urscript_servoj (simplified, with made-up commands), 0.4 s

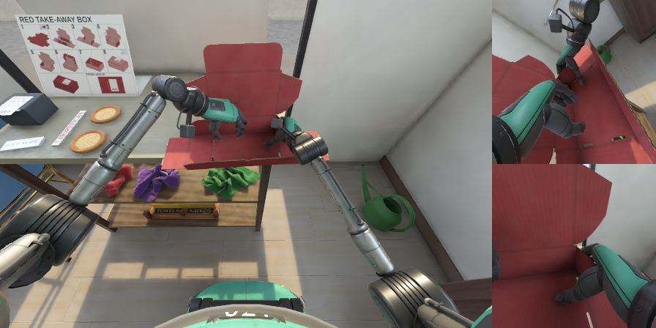R joints 20 15 -22 100 -2 -47 65, 613 -95 845, 45 48 -75, 87 -42 25, 82, tips 22 -1 126, 21 98 125, 4 95 125, -12 93 122, -27 91 108. L joints 48 25 -35 94 62 -73 -43, 556 52 897, 24 -3 -97, -23 97 -9, 45, tips 15 -15 124, 21 -74 125, 4 -77 125, -12 -77 122, -27 -78 109. Torso joints 242. Base. Head 0 45. Camera 132 -1 1287, 62 0 -79, 0 -100 0
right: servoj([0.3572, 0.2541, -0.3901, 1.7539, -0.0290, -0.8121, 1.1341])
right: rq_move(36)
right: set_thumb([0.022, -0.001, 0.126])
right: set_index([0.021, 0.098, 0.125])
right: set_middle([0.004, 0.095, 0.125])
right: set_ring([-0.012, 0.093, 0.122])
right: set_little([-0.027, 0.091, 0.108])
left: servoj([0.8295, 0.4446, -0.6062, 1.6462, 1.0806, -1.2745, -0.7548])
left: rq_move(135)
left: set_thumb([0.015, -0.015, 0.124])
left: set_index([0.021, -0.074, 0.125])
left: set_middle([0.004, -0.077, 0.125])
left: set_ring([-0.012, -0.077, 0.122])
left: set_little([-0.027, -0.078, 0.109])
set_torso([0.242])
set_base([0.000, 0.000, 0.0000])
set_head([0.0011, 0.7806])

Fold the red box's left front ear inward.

right: servoj([0.3576, 0.2386, -0.4012, 1.7152, -0.0624, -0.7917, 1.1372])
right: rq_move(72)
right: set_thumb([0.016, 0.001, 0.126])
right: set_index([0.021, 0.095, 0.126])
right: set_middle([0.004, 0.096, 0.125])
right: set_little([-0.027, 0.094, 0.107])
left: servoj([0.8328, 0.4624, -0.4847, 1.6312, 1.1885, -1.4186, -0.4039])
left: rq_move(183)
left: set_thumb([0.016, -0.032, 0.122])
left: set_index([0.021, -0.066, 0.124])
left: set_middle([0.004, -0.071, 0.125])
left: set_ring([-0.012, -0.073, 0.122])
left: set_little([-0.027, -0.075, 0.109])
